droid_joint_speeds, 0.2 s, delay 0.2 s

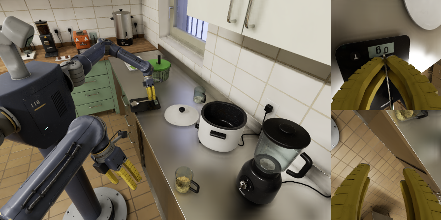R joints 89 43 -75 125 -143 120 139, 538 -178 232, 34 4 -94, 93 -18 33, 63. L joints 83 104 -105 108 130 -61 -140, 354 581 40, 29 -41 -87, 47 -73 50, 1. Camera 759 -474 802, -22 76 -61, 96 28 0

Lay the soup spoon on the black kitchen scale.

[0.00, 0.00, 0.00, 0.00, 0.00, 0.00, 0.00, 0.43, 0.00, 0.00, 0.00, 0.00, 0.00, 0.00, 0.00, 1.00]
